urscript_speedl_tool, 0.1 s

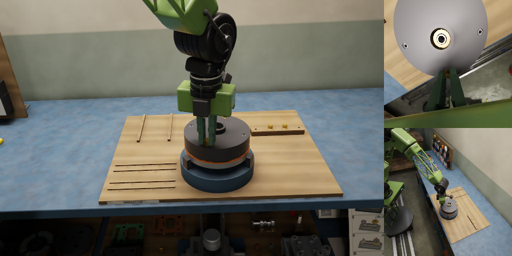R 17 409 613, 0 100 0, 95 0 -30, 11. Base. Camera 538, -2 51 86, 100 4 0

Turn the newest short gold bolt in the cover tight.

speedl(in_tool([0.000, 0.000, 0.000, 0.00, 0.00, 1.51]), a=5)
rq_move(235)
set_base([0.000, 0.000, 0.00])
